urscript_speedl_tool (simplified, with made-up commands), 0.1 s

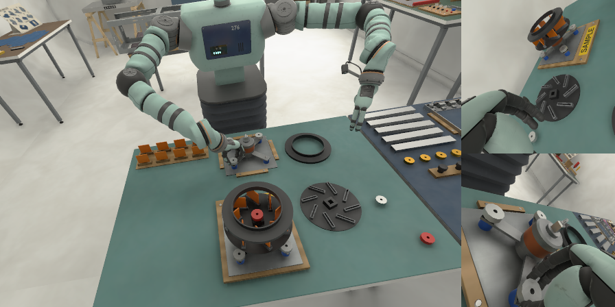R -52 602 623, 0 100 0, 85 0 53, 21, tips 11 22 104, 20 56 106, 5 55 105. L 342 472 618, 0 100 0, 39 0 92, 48, tips 12 -9 104, 20 -69 105, 5 -69 106. Base. Camera 644, -7 67 74, 99 10 0

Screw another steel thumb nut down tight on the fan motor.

right: speedl(in_tool([0.000, 0.000, 0.003, -0.02, -0.01, 0.07]), a=5)
right: rq_move(235)
right: set_thumb([0.000, 0.000, 0.000])
right: set_index([0.000, 0.000, 0.000])
right: set_middle([0.000, 0.000, 0.000])
left: speedl(in_tool([0.000, 0.000, 0.000, 0.00, 0.00, 0.00]), a=5)
left: rq_move(104)
left: set_thumb([0.000, 0.000, 0.000])
left: set_index([0.000, 0.000, 0.000])
left: set_middle([0.000, 0.000, 0.000])
set_base([0.000, 0.000, 0.00])
